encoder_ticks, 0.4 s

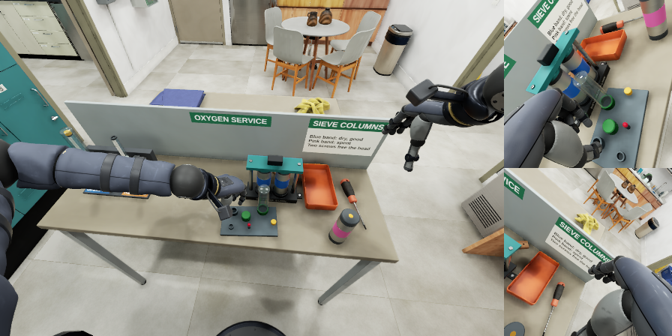R joints 65 63 -41 121 -115 94 -134, 504 -290 1202, 0 0 -100, 100 0 0, 96, tips 15 -12 123, 21 106 124, 4 106 125, -13 107 122, -28 104 102. L joints 86 45 -112 120 42 -43 55, 462 84 974, 0 -1 -100, -75 66 0, 13, tips 15 -27 125, 15 -67 126, 6 -43 74, -10 -40 66, -21 -39 59. Torso joints 806. Base. Camera 129 6 1516, 67 5 -74, 8 -100 0
2786,2767,1579,3424,734,3112,519,96,15,-12,123,21,106,124,4,106,125,-13,107,122,-28,104,102,3021,2560,773,3410,2531,1559,2675,13,15,-27,125,15,-67,126,6,-43,74,-10,-40,66,-21,-39,59,806,0,0,2048

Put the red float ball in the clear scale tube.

2789,2765,1580,3423,736,3116,519,96,15,-12,123,21,106,124,4,106,125,-13,107,122,-28,104,102,2948,2470,780,3368,2431,1525,2765,13,15,-27,125,15,-66,126,6,-43,74,-10,-40,66,-21,-39,59,804,0,0,2048
